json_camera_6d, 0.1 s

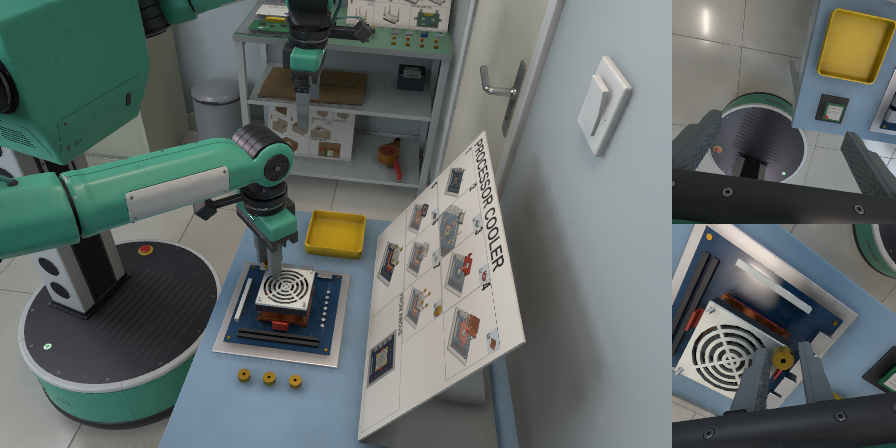R -112 62 831, -4 76 65, -60 -53 60, 27. L -51 -221 937, -5 75 65, -12 65 -75, 110. Camera 675, 4 -75 -66
{"right": {"position": [-0.112, 0.062, 0.831], "rotation": [-0.800, 0.365, -0.477, -0.600, -0.534, 0.596], "gripper": 0.027}, "left": {"position": [-0.051, -0.221, 0.937], "rotation": [0.991, 0.114, -0.062, -0.122, 0.646, -0.754], "gripper": 0.110}}

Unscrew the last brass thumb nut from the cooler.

{"right": {"position": [-0.112, 0.062, 0.831], "rotation": [-0.992, 0.054, -0.117, -0.124, -0.650, 0.750], "gripper": 0.027}, "left": {"position": [-0.051, -0.220, 0.938], "rotation": [0.991, 0.114, -0.062, -0.122, 0.646, -0.753], "gripper": 0.110}}
